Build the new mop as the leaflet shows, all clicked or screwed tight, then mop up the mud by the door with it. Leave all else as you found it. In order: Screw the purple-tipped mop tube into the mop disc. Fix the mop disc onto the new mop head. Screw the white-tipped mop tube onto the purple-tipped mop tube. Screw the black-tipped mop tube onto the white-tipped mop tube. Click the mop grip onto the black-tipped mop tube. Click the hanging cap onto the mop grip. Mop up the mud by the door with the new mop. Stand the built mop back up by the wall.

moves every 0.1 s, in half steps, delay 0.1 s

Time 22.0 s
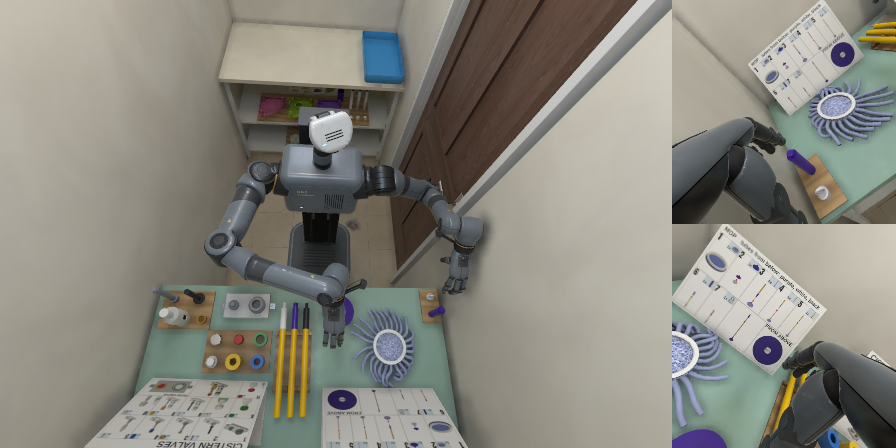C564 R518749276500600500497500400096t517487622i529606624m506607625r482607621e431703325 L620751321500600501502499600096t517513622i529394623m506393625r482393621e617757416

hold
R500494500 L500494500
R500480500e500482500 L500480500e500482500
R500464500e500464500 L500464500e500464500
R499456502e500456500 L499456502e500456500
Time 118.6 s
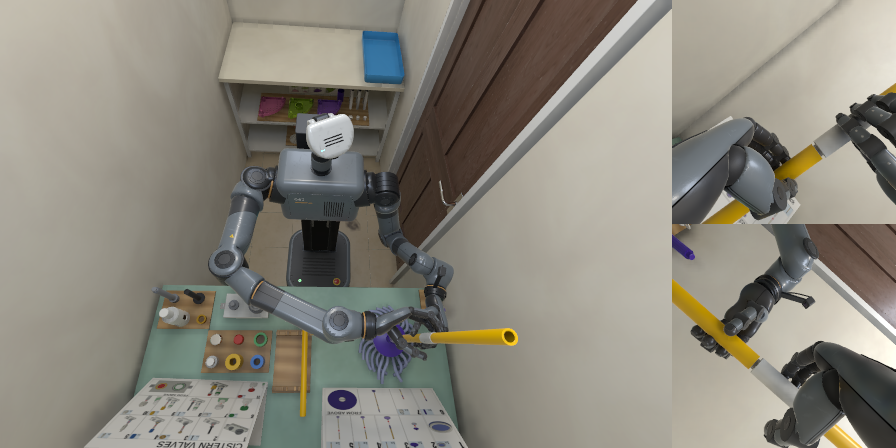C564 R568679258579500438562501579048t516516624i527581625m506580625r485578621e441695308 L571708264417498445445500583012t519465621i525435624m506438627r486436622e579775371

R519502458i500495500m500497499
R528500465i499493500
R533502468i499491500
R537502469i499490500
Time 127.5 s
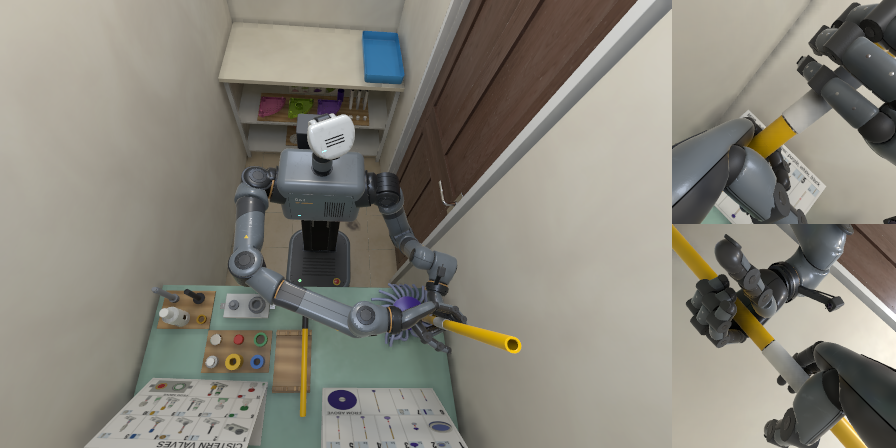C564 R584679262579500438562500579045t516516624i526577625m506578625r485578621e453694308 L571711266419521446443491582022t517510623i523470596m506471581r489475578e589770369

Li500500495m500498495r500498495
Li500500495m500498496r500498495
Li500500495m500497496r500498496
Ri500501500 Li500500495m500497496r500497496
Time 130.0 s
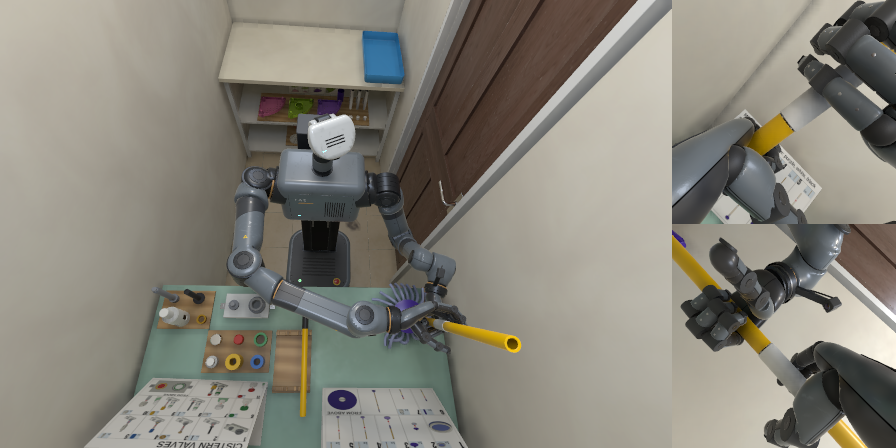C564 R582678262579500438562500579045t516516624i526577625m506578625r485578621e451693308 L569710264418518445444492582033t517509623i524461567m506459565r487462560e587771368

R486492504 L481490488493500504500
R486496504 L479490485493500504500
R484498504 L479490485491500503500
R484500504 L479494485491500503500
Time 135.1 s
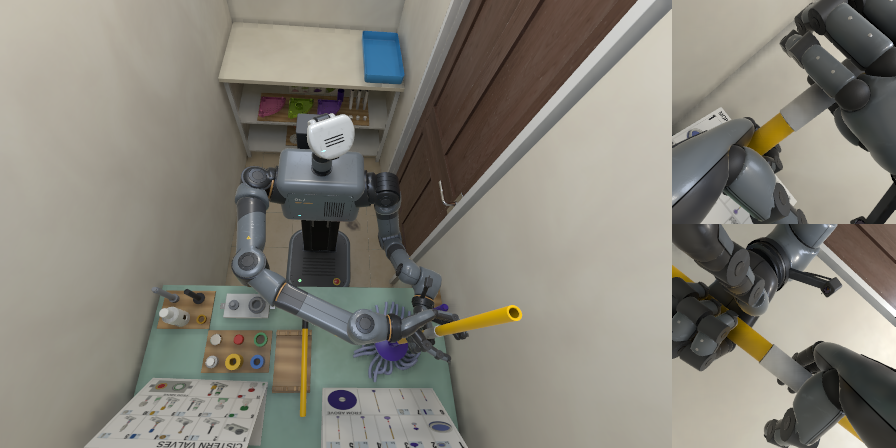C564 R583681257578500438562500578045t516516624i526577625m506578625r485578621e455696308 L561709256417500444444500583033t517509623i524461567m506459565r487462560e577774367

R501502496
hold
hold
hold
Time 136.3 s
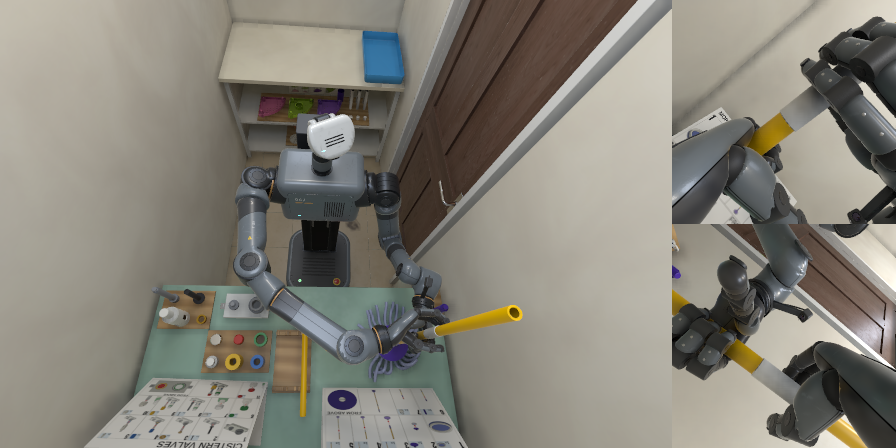C564 R577681262594500465535500594028t516524624i526569624m506568625r485569621e456696308 L561709256417500444444500583033t517509623i524461567m506459565r487462560e577774367

R488502507500482500500t500505500i500496500m500499500r500499500
R496500501t500505500i500501500m500501500
Rt500501500i500499500m500499500r500499500
Rt502520493i499488496m500491497r500497499
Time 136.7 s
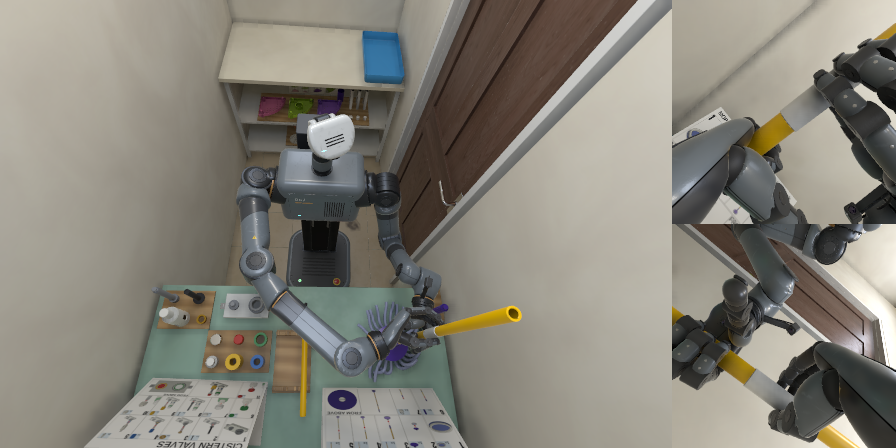C564 R574682265598500478522500598022t517529624i525567625m506567625r486566621e460696309 L561709256417500444444500583033t517509623i524461567m506459565r487462560e577774367

Rt505539481i498475491m500485494r500494498
Rt509551467i497468485m500481491r501491497
hold
Rm500481492
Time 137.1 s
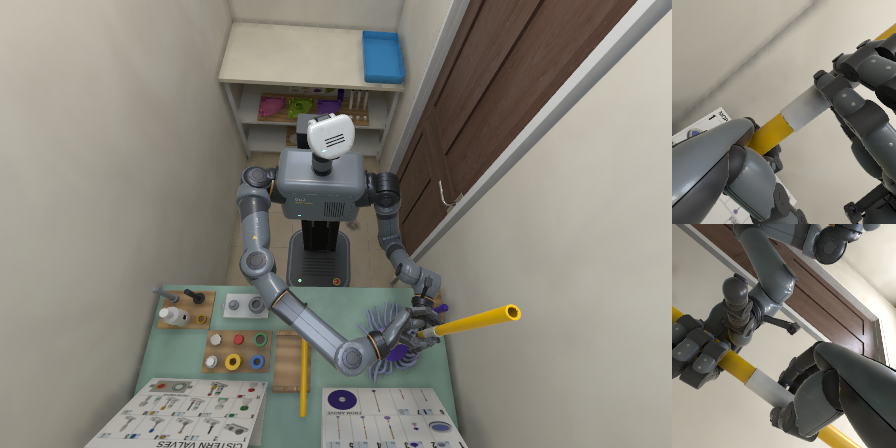C564 R574682265598500478522500598016t516532623i525564624m506565624r486564621e460696309 L561709256417500444444500583033t517509623i524461567m506459565r487463560e577774367

Rm500481491
Rt509548468i497468485
R498500499500502500500
R499500502500514500500
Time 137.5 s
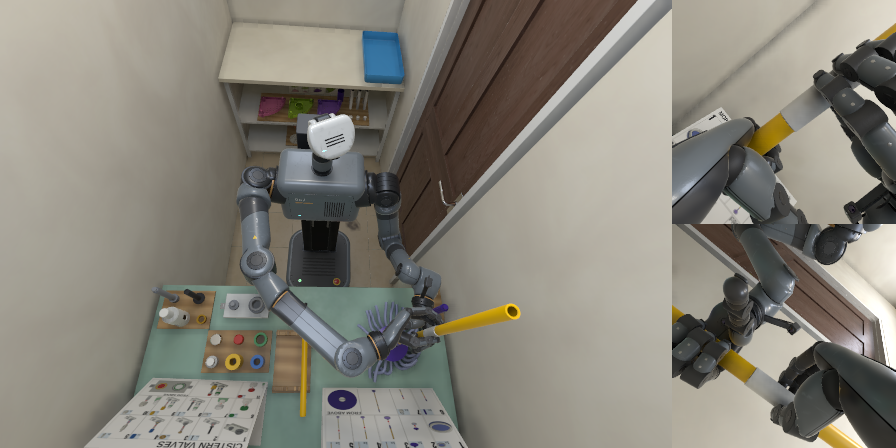C564 R574682265598500478522500598016t516533623i525565624m506565625r486564621e460696309 L561709256417500444444500583033t517509623i524461567m506459565r487463560e577774367

R499500504502526501500
R496500505500532500500
R496500505501534498500
R498500506501534498500
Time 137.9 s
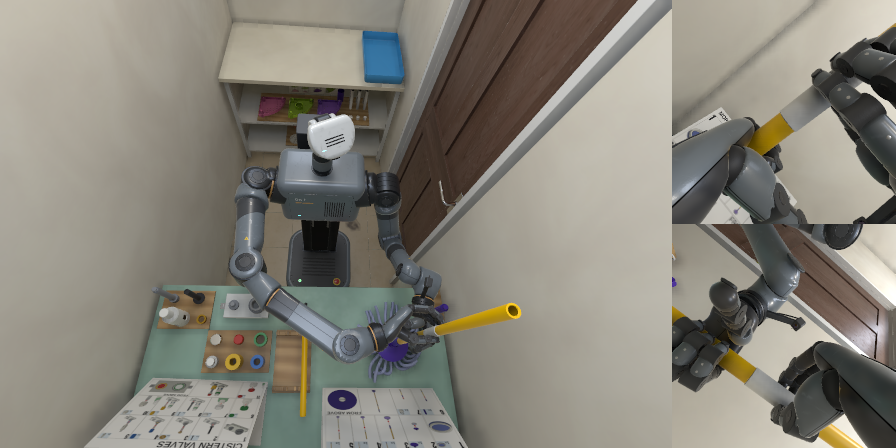C564 R574682265592500461539500592016t516533623i525565624m506565625r486564621e449697308 L561709256417500444444500583033t517509623i524461567m506459564r487463560e577774367

R498498506500534500500
R500498506500534500500
R500498506500534500500
R498498506500534500500
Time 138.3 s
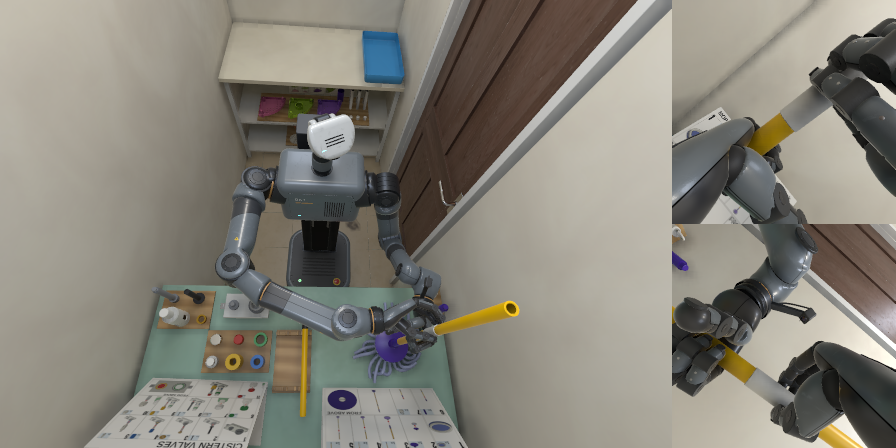C564 R574682265580500440560500580016t516532623i525565624m506565625r486564621e442697308 L561709256417500444444500583032t517509623i524461567m506459564r487463559e577774367

R498498506501534498500
R500498506501534498500 Li500497497m500500501r500497498
R501498511500532500500
R501498511500534500500 Lm500500501
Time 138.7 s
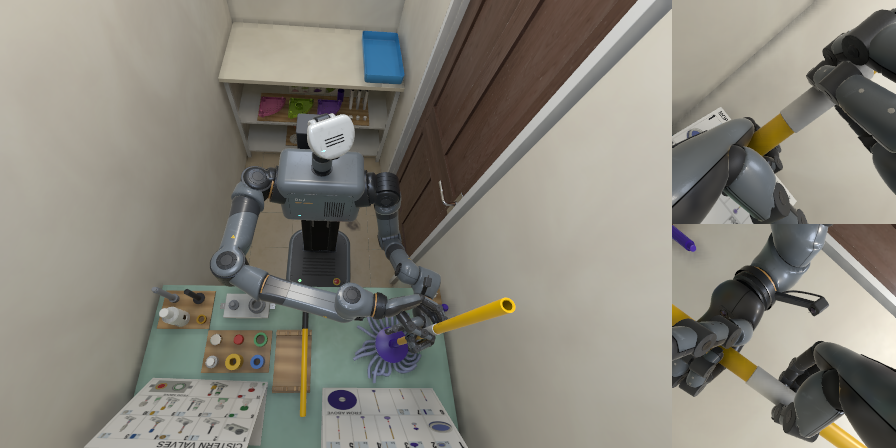C564 R574682265566500425575500566013t516534622i525564624m506564624r486564621e441694308 L561709256417500444444500583033t517509623i524460567m506460565r487463559e577774367

R501498509500532500500t509546470r501491497e507466504 Li500497497
R498500508500520500500e503480503 Lm500500499
R496500505 Li500497497m500499498
hold
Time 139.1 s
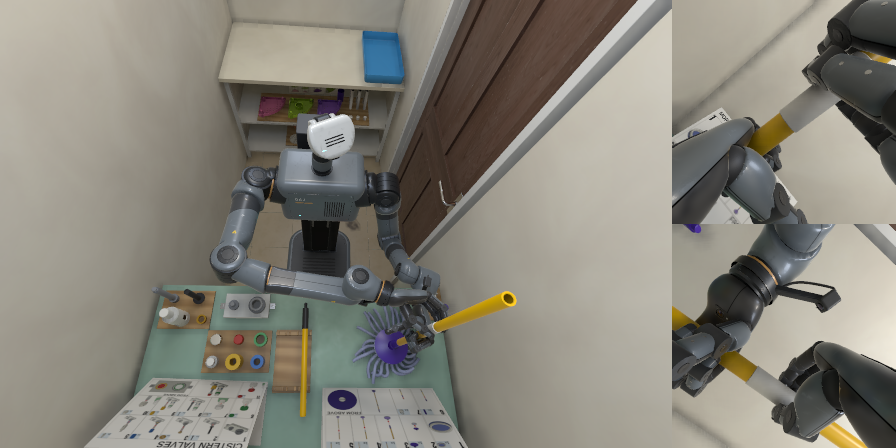C564 R574682266550500414586500550013t516534622i525563624m506564624r486564621e442688309 L561709257418500443443500582033t517509623i525459565m506460566r487464559e576774367

hold
Rt509540473i497468483m500483492r501492497 Li500500499
Rt508533478m500491497r500498500 Li500502501m500500501
R501500498500500500500 Lt501500500i500503502m500501501
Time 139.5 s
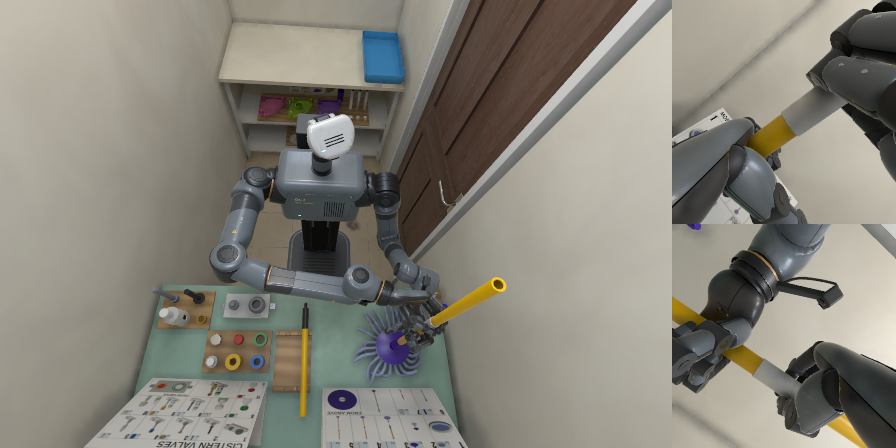C564 R574681265549500413587500549000t516546618i525558622m506553620r487556618e443688309 L561709257418500442442500582034t517509623i525457564m506459564r487464560e576775367

Li500503502
Rt508534477i498471485m500491496r500497499
R499500504 Li500499500
Lt500498500i500498499
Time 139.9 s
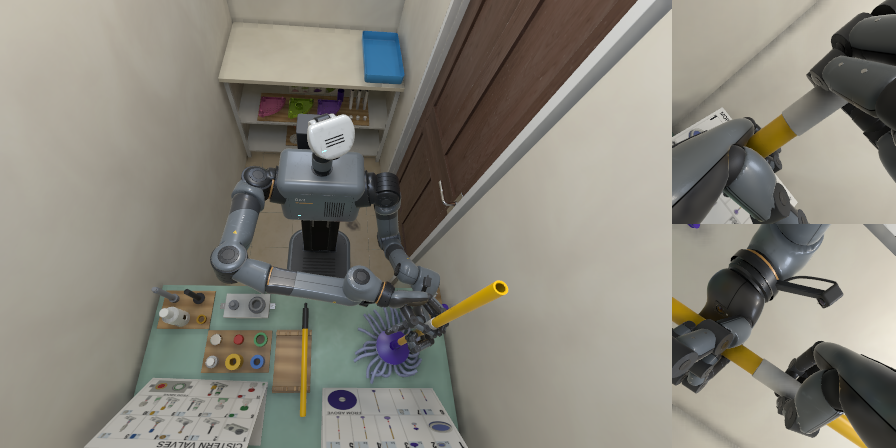C564 R574681264549501413587499549000t516546618i525558622m506553621r487556619e443688309 L561709256418500443443499582032t517509623i524460566m506460565r487464560e576775367

R500500500500500500500t509534478r500496499 Lt500497500
Lt499494501i500499499
Lt500490502
Lt500488503
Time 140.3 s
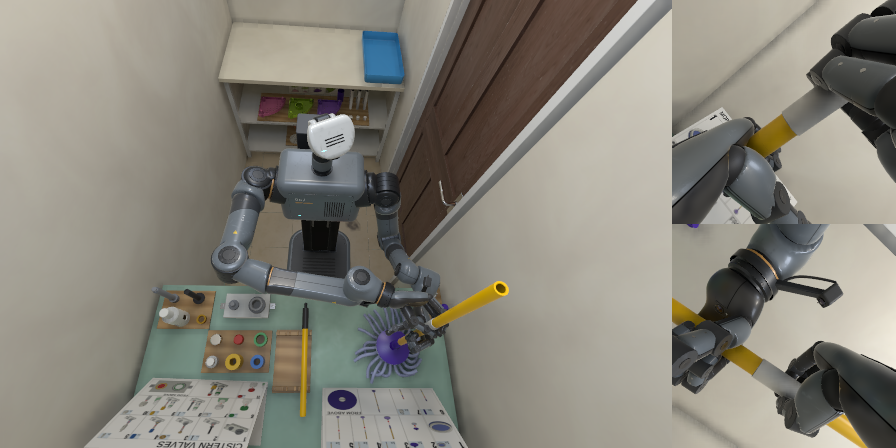C564 R574681264549501413587499549000t517545619i524557621m506552621r487555619e443688309 L561709256418500443443500582029t517505624i525458565m506460565r487464560e576774367

Rr500496498 Lt501490503i500499499
R499500504t506526486i498479491m500494497r500497499 Lt501497501r500497497
R495500509498494501500t502508497i499493498m500498499r500499500 Lt500510497i500500498
R493502515498488501500t500499500i500499500m500501500r500501500 Lt500522493r500497498
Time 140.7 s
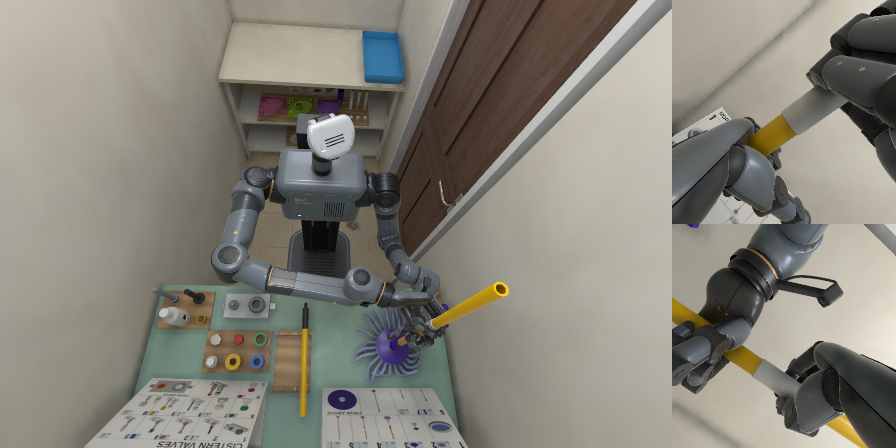C564 R574681264550501413587499550000t517545619i525558622m506552621r487555619e443689309 L561709256418500443443500582021t518497626i525458564m506460565r487463560e576775367

R492502512498478501500i500500499m500501500r500502500 Lt499526492
R494502506500468500500t500500499i500500499m500502500r500503500 Lt500517494
R494504500500464500500t500500499i500501499m500502499r500503500
R494504498500464500500t500492501i501506501m500510501r499508501 Lt499482506i500500502
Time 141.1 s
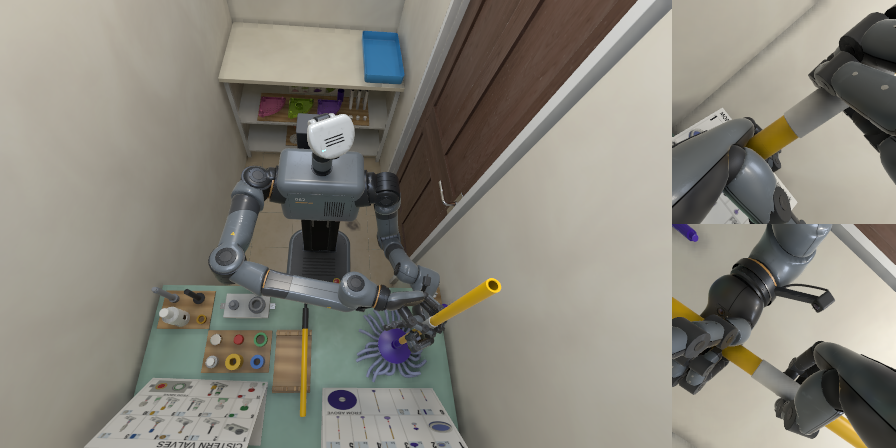C564 R574681266562500421579500562000t516542620i525561622m506554622r486557619e441692309 L561709257418500443443500582043t517519619i525458563m506460565r487463561e576775367

R494502498500464500500t500481503i501515502m500518502r499514501 Lt499471508
R494500500500464500500t501479504i502517502m500519502r499516501 Lt498475507i500499503
R494502498500464500500t500487503i501515501m500515501r499513500 Lt499490502i500500501r500497497
R495502494500464500500t500495501i500503500m500505500r499506500 L500502500500502500500t501501500i500500499r500497497
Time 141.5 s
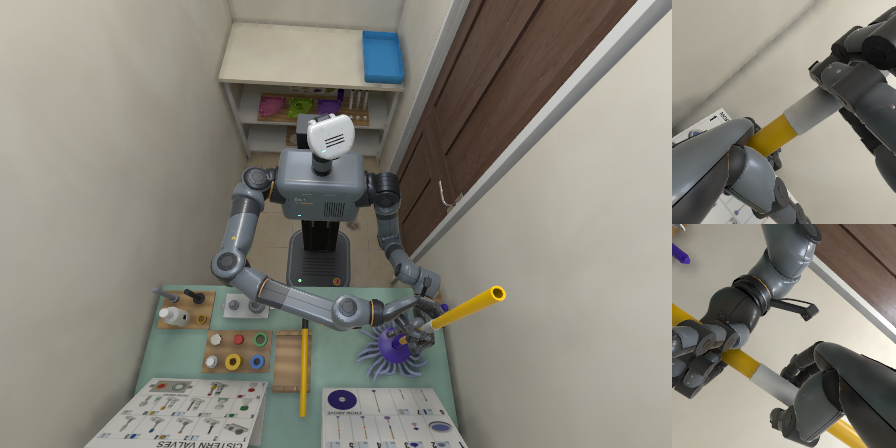C564 R573682266582500443557500582036t517523623i526578625m506574624r485574620e443697308 L562709256417500444444500583022t516497626i525458566m506460565r487462561e577774367

R497500495500464500500i500496500m500498500r500499500 Lt505506499r500497497
R497498495500464500500i499493500m500495500r500496501
R499500496500464500500i499494500 Lt501502499
R499500498500468500500 Lt497499500i500500499
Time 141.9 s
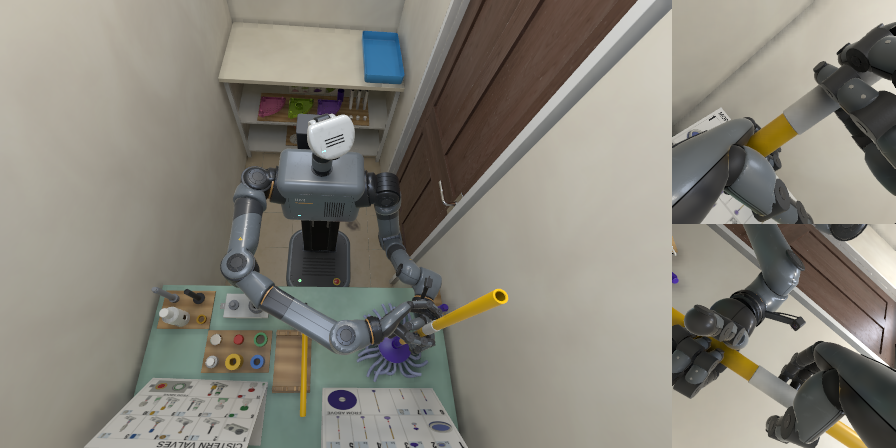C564 R573681266594500466534500594037t517521623i526575625m506574624r485575621e452696308 L561710256417500444444500583026t520502625i525458565m506460565r487461561e577774367

R498500499500482500500r500499500 L500502500t497500500
Rm500499500 Li500500498r500497498
R498500499
Lt502500500
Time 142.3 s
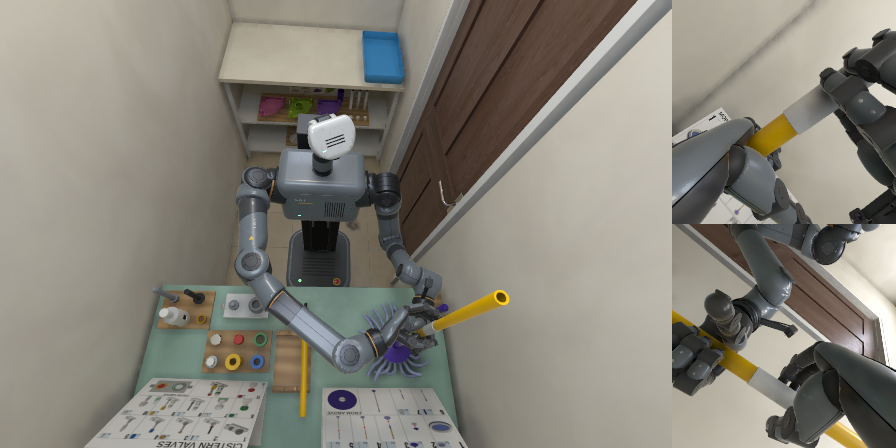C564 R573682266597500477523500597036t517521623i526573625m506574624r485574621e457696308 L562710256417501444444500583026t517502625i525458564m506460565r487461561e577774367

Rm500499500 Lt503500500
Lt501500500
R499500502499500498500t500503500i500500501r500496500
R493502508497500491500t500504500i500501500r500494500
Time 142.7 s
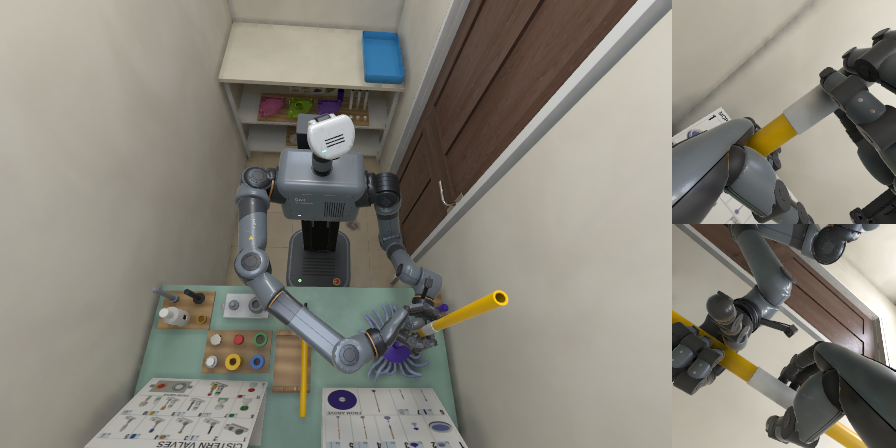C564 R573682266597500477523500597036t517521623i526573625m506573625r485573621e456696308 L561710256417501445445500583026t519502625i525458564m506460565r487461561e578774367

R490502514495500488500t500504500
Rt500504500r500499500
R497500503t500503500
Rt500503500
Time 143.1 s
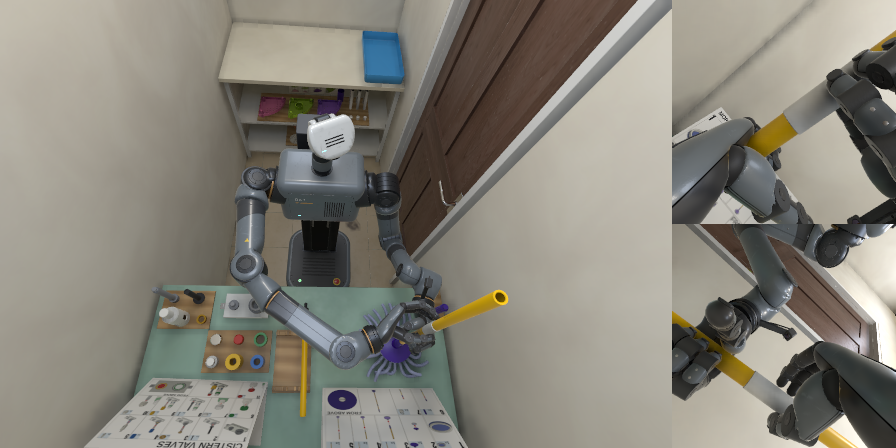C564 R571682268597494477523501597031t517526623i526574625m506573625r485569621e453699308 L561710256417501444444500583026t518502625i525458564m506460565r487461561e578774367

Rt500503500
R500500500501500498500t500503500
Rt500503500
Rt500503500
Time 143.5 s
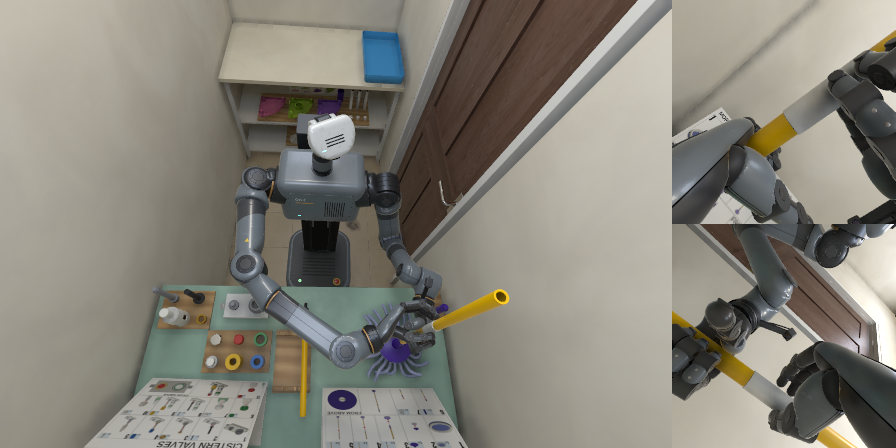C564 R571682268597493477523500597028t517529623i526574625m506573625r485570621e453699308 L561710256417501444444500583026t518502625i525458564m506460565r487461561e578774367

Rt501506498i500496499m500498499r500498499
Rt503524491i499485497m500492498r500495499
Rt506541478i498475492m500487495r501493498
Rt508547469i498472489m500485494r501492498
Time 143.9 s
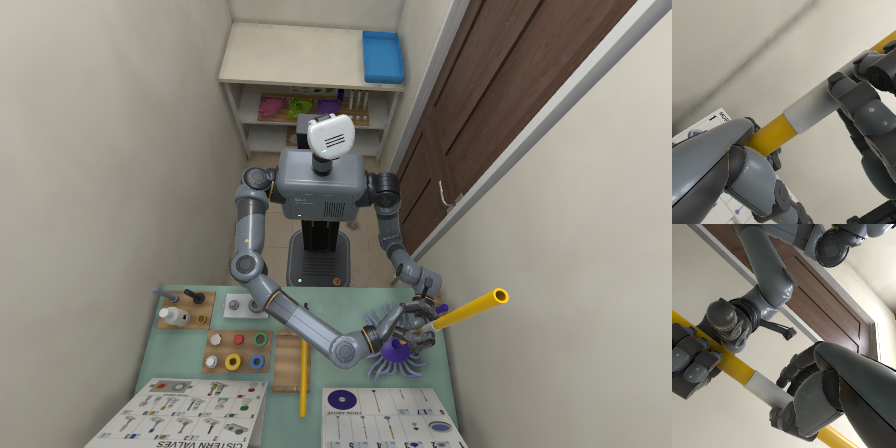C564 R571682268597493477523500597021t517533623i526570624m506570624r485569621e453699308 L562710256417501444444500583026t518502625i525458564m506460565r487461561e577774367

Ri498474490m500486495r501492498
R501500502500502500500t509546469i498472489m500484495
R501500504502514501500r501491498
R500500508502524501500m500484494
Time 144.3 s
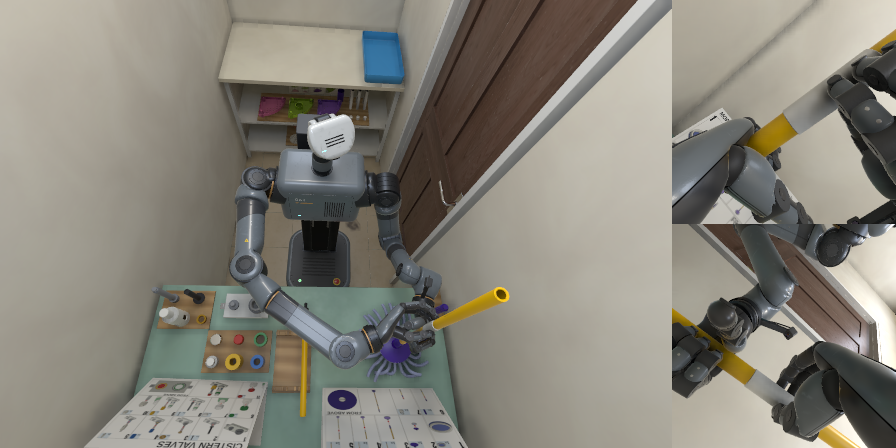C564 R572682268596493473527500596017t516535622i525568624m506569624r486568621e451700308 L562710256417501444444500583026t518502625i525458564m506460565r487461561e577774367

R498500508502530499500t509546469
R500500508502530499500
R500500506502530499500 Lt499500500i500500501
R503500505502530501500 Li500500502
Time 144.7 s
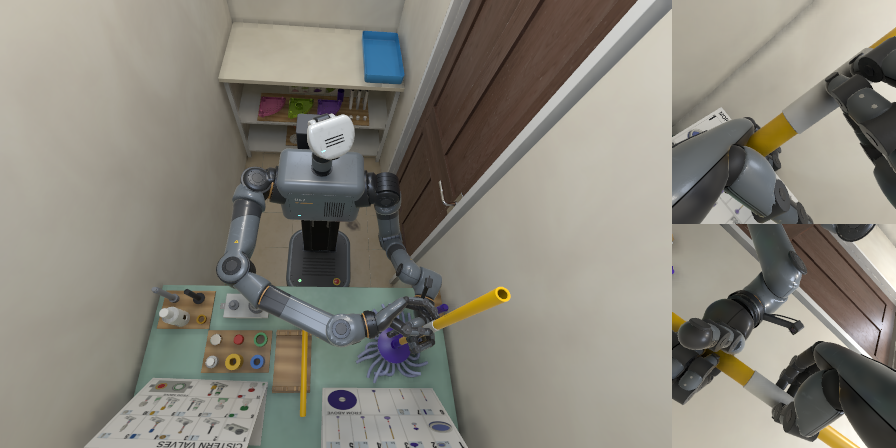C564 R571682268588493453547499588016t516535622i525567624m506568624r486567621e442703308 L561710256417501445445500583026t518502625i525458564m506460565r487460562e578774367

R501498504502530501500
R501498504501526498500 Lr500498498
R499498502501516498500
Li500500499r500497498
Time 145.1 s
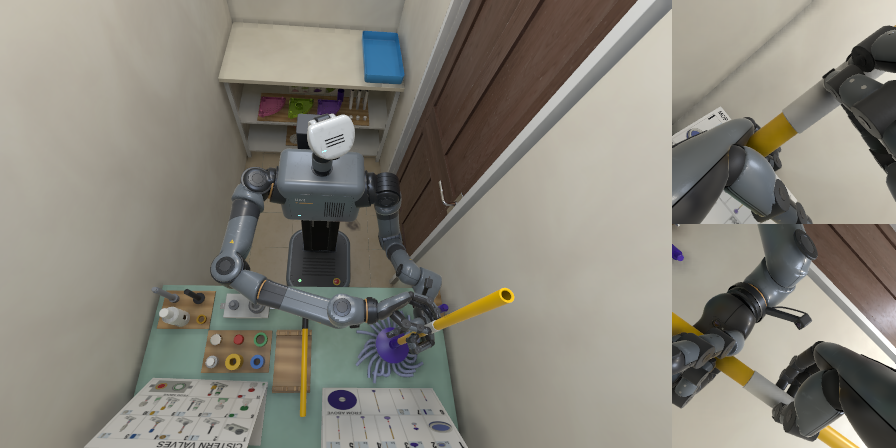C564 R571682269578494438562498579016t516535622i525567624m506568623r486567621e439703308 L561710256417500445445500583026t517502625i525458565m506460565r487460562e577774367

hold
Rr501491497
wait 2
R499496504
R499494504
hold
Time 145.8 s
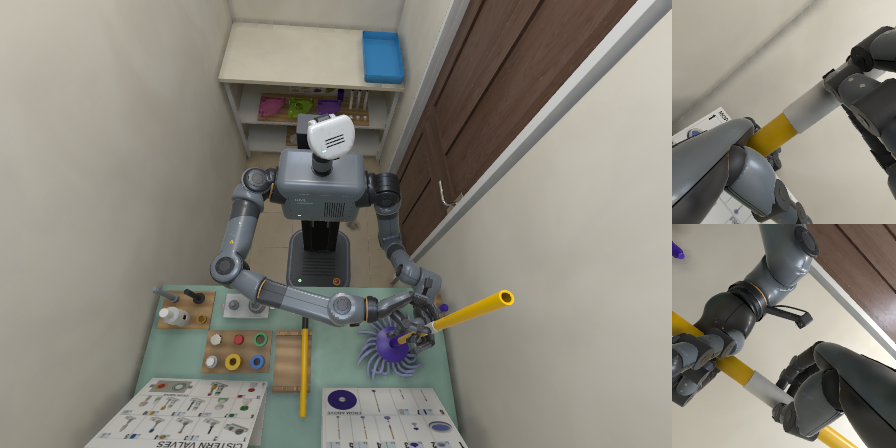C564 R571682269578494438562498578016t516535622i525567624m506568623r486566620e439703308 L561710256417500444444500583026t517502625i525458565m506460565r487459562e577774367

R499496504
hold
hold
Lt499497500i499504508m500503511r500502507
